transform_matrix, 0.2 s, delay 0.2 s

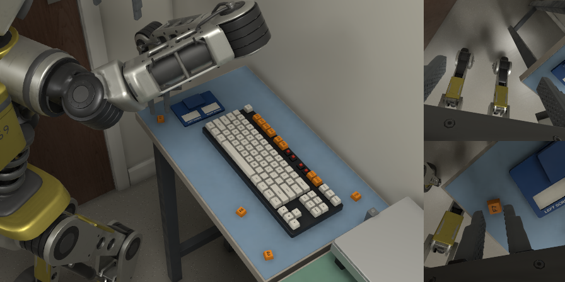R 297 -184 41, -1 -1 -100, 61 -79 0, 24. L 404 -4 206, 0 0 -100, 0 -100 0, 110. Base. Camera -493 -780 1025, 58 33 -75, 50 -87 0
right matrix: 0.794 0.608 -0.007 0.297 0.608 -0.794 -0.010 -0.184 -0.011 0.004 -1.000 0.041; gripper: 0.024
left matrix: 1.000 0.000 0.000 0.404 0.000 -1.000 0.001 -0.004 0.000 -0.001 -1.000 0.206; gripper: 0.110
base: 0.000 0.000 0.000

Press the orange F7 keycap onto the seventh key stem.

right matrix: 0.798 0.602 0.004 0.297 0.602 -0.798 -0.001 -0.184 0.002 0.004 -1.000 0.030
left matrix: 1.000 0.000 0.000 0.404 0.000 -1.000 0.000 -0.003 0.000 0.000 -1.000 0.206
